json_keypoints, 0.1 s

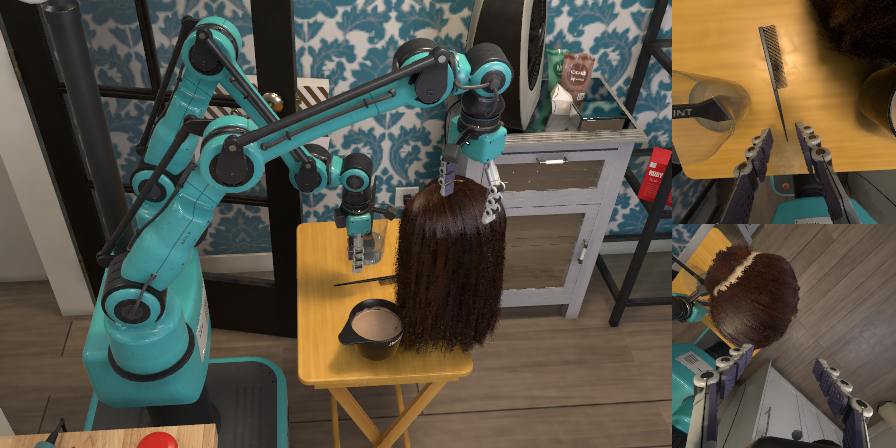R 640 -160 452, 0 0 -100, 56 -83 0, 87. L 468 94 85, 0 0 -100, 14 -99 0, 36. Camera 347 -1097 1209, 5 76 -65, 100 -7 0
{"right": {"points": [640.0, -160.1, 571.7, 610.2, -116.1, 451.5, 670.4, -204.8, 452.0]}, "left": {"points": [467.8, 93.5, 204.7, 471.7, 65.9, 84.7, 464.0, 121.1, 84.7]}}

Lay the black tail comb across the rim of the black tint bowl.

{"right": {"points": [639.8, -160.2, 571.8, 610.0, -116.2, 451.6, 670.2, -204.9, 452.0]}, "left": {"points": [468.3, 93.9, 200.9, 472.1, 66.3, 80.9, 464.5, 121.5, 81.0]}}
